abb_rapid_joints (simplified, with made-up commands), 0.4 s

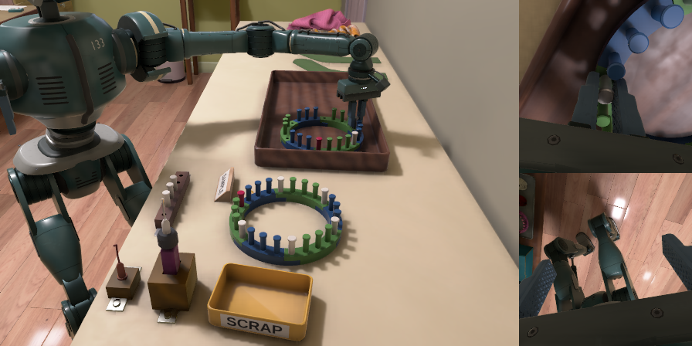R joints 120 66 -81 127 -57 110 -96, 294 -252 227, 0 0 -100, -28 -96 0, 110. L joints 86 67 -80 50 85 -93 -41, 467 619 49, 0 0 -100, -40 -92 0, 14. Torso joints 330. Base. Camera 1136 -317 554, -65 56 -52, 65 76 0
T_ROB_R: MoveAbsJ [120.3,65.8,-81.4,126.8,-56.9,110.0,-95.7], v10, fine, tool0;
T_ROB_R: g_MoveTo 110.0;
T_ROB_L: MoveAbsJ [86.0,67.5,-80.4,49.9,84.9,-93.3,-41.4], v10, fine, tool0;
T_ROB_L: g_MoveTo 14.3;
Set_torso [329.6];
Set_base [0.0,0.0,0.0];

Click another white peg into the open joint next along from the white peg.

T_ROB_R: MoveAbsJ [120.2,65.8,-81.5,126.9,-56.9,110.0,-95.7], v10, fine, tool0;
T_ROB_L: MoveAbsJ [86.0,67.6,-80.4,50.0,84.9,-93.2,-41.4], v10, fine, tool0;
T_ROB_L: g_MoveTo 32.3;
Set_base [0.2,-0.1,0.0];
